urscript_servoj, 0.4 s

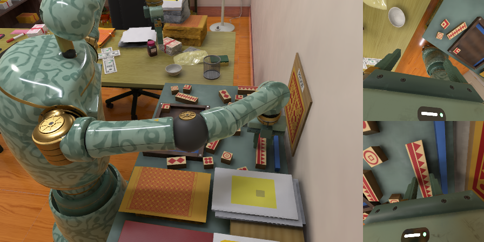R joints 110 16 -104 48 -109 100 -68, 690 -182 831, 0 0 -100, 92 -39 0, 30. L joints 170 60 -127 118 164 -118 90, 419 301 1041, 1 0 -100, 0 -100 0, 110. Torso joints 178. Base. Camera 364 -741 1511, 8 73 -68, 98 -17 -6
servoj([1.9275, 0.2841, -1.8151, 0.8323, -1.9065, 1.7496, -1.1868]) # right
rq_move(185) # right
servoj([2.9691, 1.0541, -2.2130, 2.0597, 2.8592, -2.0642, 1.5638]) # left
rq_move(0) # left
set_torso([0.178])
set_base([0.000, 0.000, 0.0000])

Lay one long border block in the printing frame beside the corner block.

servoj([1.9729, 0.3200, -1.8131, 0.9380, -1.9103, 1.7763, -1.1328]) # right
rq_move(255) # right
servoj([2.9708, 1.0545, -2.2131, 2.0608, 2.8602, -2.0648, 1.5649]) # left
set_base([0.000, 0.000, 0.0003])
